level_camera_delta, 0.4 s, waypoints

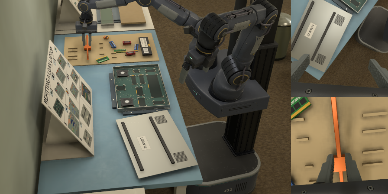R -305 1065 1886, -4 100 -1, -99 -4 -13, 20. L 183 793 1189, -18 96 22, 78 0 63, 110. Base. Camera 1907, 1 60 80, 100 -1 0

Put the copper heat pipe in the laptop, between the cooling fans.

R500532496501499498500 L500500500500500500500 B500500500
